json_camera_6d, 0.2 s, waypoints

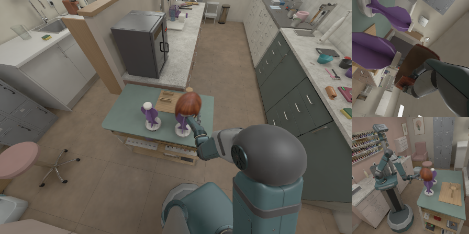R 126 -22 689, 44 -63 64, -84 -55 3, 0, tips 16 37 124, 21 51 125, 4 53 125. Base. Head 63 57. Camera 891, 0 -54 -84
{"arm": {"position": [0.126, -0.022, 0.689], "rotation": [-0.330, 0.546, 0.770, -0.836, -0.548, 0.030], "gripper": 0.000, "thumb": [0.016, 0.037, 0.124], "index": [0.021, 0.051, 0.125], "middle": [0.004, 0.053, 0.125]}, "base": [0.000, 0.000, 0.000], "head": [1.098, 1.001]}

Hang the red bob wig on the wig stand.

{"arm": {"position": [0.127, -0.023, 0.688], "rotation": [-0.333, 0.544, 0.770, -0.835, -0.550, 0.028], "gripper": 0.000, "thumb": [0.022, 0.053, 0.119], "index": [0.021, 0.045, 0.122], "middle": [0.005, 0.044, 0.121]}, "base": [0.000, 0.000, 0.000], "head": [1.098, 1.001]}
